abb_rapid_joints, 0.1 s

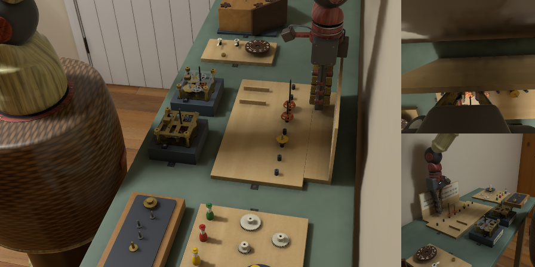R joints -9 32 28 79 0 41 20, 663 101 34, -1 0 -100, -19 -98 0, 9. Torso joints 211. Camera 499 -851 744, -10 76 -64, 100 6 -8
MoveAbsJ [-9.0,31.8,27.6,79.2,0.1,41.3,19.6], vmax, fine, tool0;
g_MoveTo 9.1;
Set_torso [211.1];

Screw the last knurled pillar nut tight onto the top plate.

MoveAbsJ [-8.9,28.8,26.3,80.1,0.1,45.0,19.5], vmax, fine, tool0;
g_MoveTo 6.8;
